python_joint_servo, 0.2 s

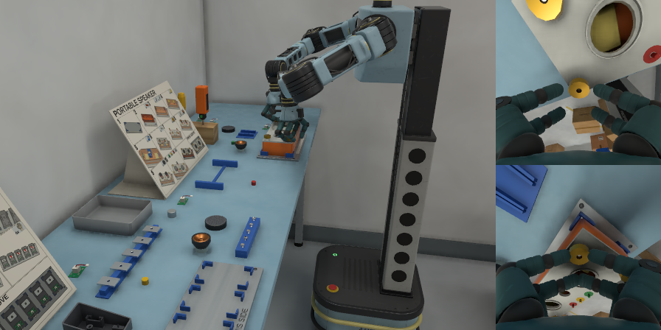R joints 70 37 -95 103 77 -73 -149, 405 -87 63, -8 11 -99, -80 -60 0, 18, tips 19 -16 108, 19 18 108, -19 6 107, -19 -5 107. L joints 62 43 -93 120 -112 87 -37, 317 126 66, -13 6 -99, -44 -90 0, 35, tips 19 25 110, 19 -25 110, -19 -25 109, -19 25 110. Torso joints 756. Base. Camera 149 1610 597, 20 -90 -39, -98 -22 -1
right.servo_j([1.216, 0.639, -1.662, 1.793, 1.340, -1.272, -2.608])
right.gripper.move(0.018)
right.move_thumb(0.019, -0.016, 0.108)
right.move_index(0.019, 0.018, 0.108)
right.move_middle(-0.019, 0.006, 0.107)
right.move_ring(-0.019, -0.005, 0.107)
left.servo_j([1.086, 0.750, -1.616, 2.095, -1.958, 1.515, -0.648])
left.gripper.move(0.035)
left.move_thumb(0.019, 0.025, 0.110)
left.move_index(0.019, -0.025, 0.110)
left.move_middle(-0.019, -0.025, 0.109)
left.move_ring(-0.019, 0.025, 0.110)
torso.move(0.756)
base.move(0.000, 0.000, 0.000)

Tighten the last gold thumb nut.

right.servo_j([1.227, 0.639, -1.668, 1.797, 1.346, -1.272, -2.604])
right.gripper.move(0.003)
right.move_thumb(0.019, -0.010, 0.104)
right.move_index(0.019, 0.007, 0.102)
right.move_middle(-0.019, -0.002, 0.101)
right.move_ring(-0.019, 0.002, 0.101)
left.servo_j([1.021, 0.779, -1.544, 2.109, -1.951, 1.469, -0.042])
left.move_index(0.019, -0.026, 0.110)
left.move_middle(-0.019, -0.024, 0.109)
torso.move(0.755)
